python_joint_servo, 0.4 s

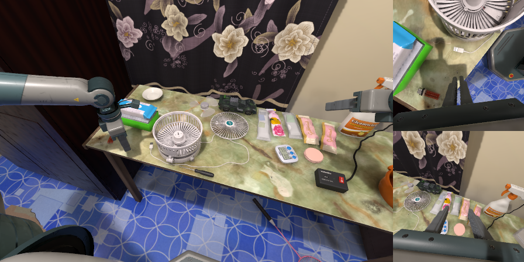R joints 53 48 -33 126 -128 92 39, 653 -265 258, 68 18 -71, 25 -97 0, 60. L joints 97 72 -118 121 -99 71 4, 460 418 37, 0 0 -100, -71 -70 0, 8. Torso joints 612. Base. Head 17 48. Camera 129 24 615, 64 20 -75, 30 -95 0
right.servo_j([0.928, 0.844, -0.581, 2.208, -2.229, 1.606, 0.675])
right.gripper.move(0.060)
left.servo_j([1.693, 1.262, -2.053, 2.113, -1.733, 1.237, 0.073])
left.gripper.move(0.008)
torso.move(0.612)
base.move(0.000, 0.000, 0.000)
head.move(0.303, 0.840)

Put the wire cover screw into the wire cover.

left.servo_j([1.645, 1.230, -2.062, 2.077, -1.760, 1.190, 0.022])
left.gripper.move(0.009)
